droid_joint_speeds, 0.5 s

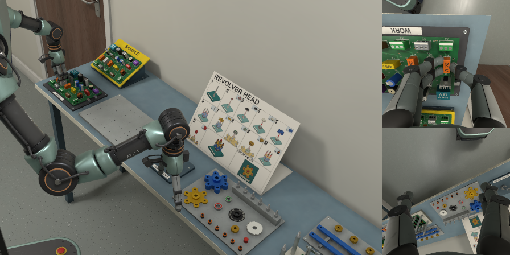R joints 21 21 93 21 -114 -89, 509 -357 244, 0 0 -100, 0 100 0, 126, tips 0 -75 146, 12 74 147, -12 74 147. L joints -17 51 60 65 -57 -95, 259 624 24, 1 -3 -100, -40 92 -3, 9, tips 0 14 145, 12 -12 147, -12 -11 146. Torso joints 926. Base. Camera 229 -1244 1245, 27 72 -64, 95 -30 6

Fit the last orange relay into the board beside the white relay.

[0.00, 0.00, 0.00, 0.00, 0.00, 0.00, 0.00, 0.000, 0.000, 0.000, 0.000, 0.000, 0.000, 0.000, 0.000, 0.000, 0.00, 0.00, 0.00, 0.00, 0.00, 0.00, 0.87, 0.000, 0.019, 0.005, 0.000, -0.018, 0.004, 0.000, -0.017, 0.004, 0.000, 0.000, 0.000, 0.000]
